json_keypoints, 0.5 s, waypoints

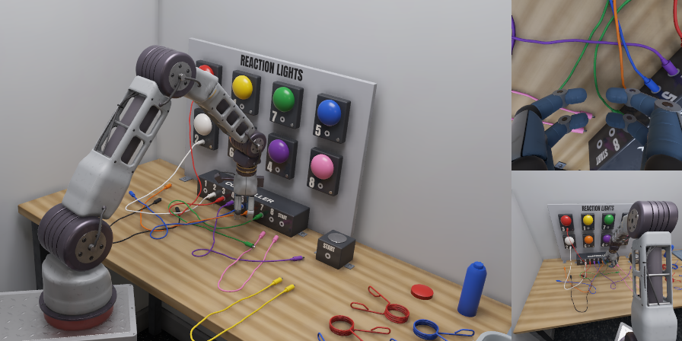R 645 -465 64, 13 -3 -99, 97 -19 13, 22, tips 19 -19 131, 18 19 131, -18 19 131, -18 -19 131. Base. Camera -925 -73 893, 89 -24 -39, -23 -97 8
{"arm": {"points": [630.2, -461.3, 182.7, 624.7, -461.1, 60.9, 665.9, -469.1, 66.4], "thumb": [18.6, -19.2, 130.9], "index": [18.4, 19.1, 130.5], "middle": [-18.4, 19.3, 130.5], "ring": [-18.4, -19.5, 130.8]}, "base": [0.0, 0.0, 0.000]}

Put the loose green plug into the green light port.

{"arm": {"points": [619.8, -439.2, 168.0, 607.5, -430.5, 47.0, 641.8, -455.5, 49.2], "thumb": [18.5, -19.9, 130.6], "index": [18.4, 18.9, 130.6], "middle": [-18.4, 19.0, 130.4], "ring": [-18.4, -20.1, 131.2]}, "base": [0.1, -0.1, 0.000]}
